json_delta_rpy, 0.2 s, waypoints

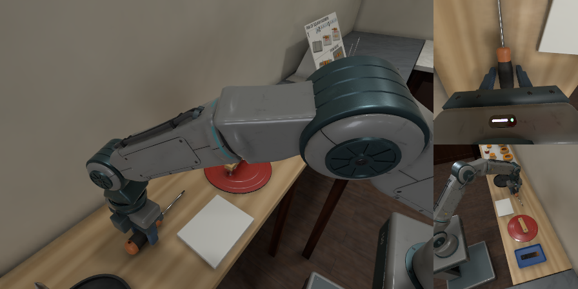R 646 256 15, 1 0 -100, -100 -5 0, 45. Base. Camera 340 392 507, 44 -64 -63, -83 -55 -2

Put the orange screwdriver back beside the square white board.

{"arm": {"position": {"x": -8.7, "y": -4.1, "z": 43.0}, "rotation": {"roll": -0.2, "pitch": 0.3, "yaw": -0.3}}}
